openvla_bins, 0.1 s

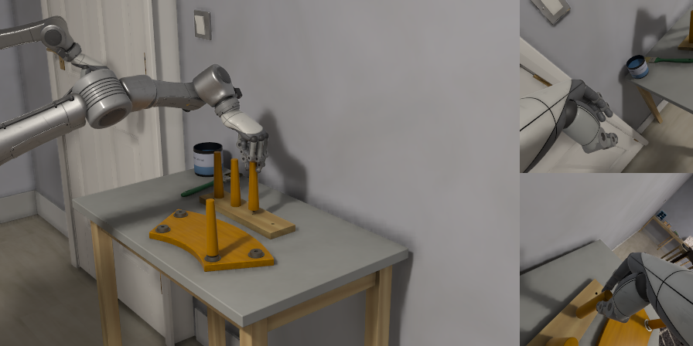R -17 -18 1820, 2 94 34, 79 20 -58, 5, tips 16 35 134, 18 66 136, 7 47 73, -11 44 64. L -498 -229 2217, 2 94 34, -93 13 -34, 30, tips 15 -27 135, 25 -73 136, 6 -74 135, -11 -74 131. Base. Camera 745, -2 -94 -34

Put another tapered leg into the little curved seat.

127 122 121 128 128 128 0 128 128 128 128 128 128 128 128 127 128 128 127 128 128 128 128 128 128 73 128 128 128 128 128 128 128 128 128 128 128 128 128 128 128
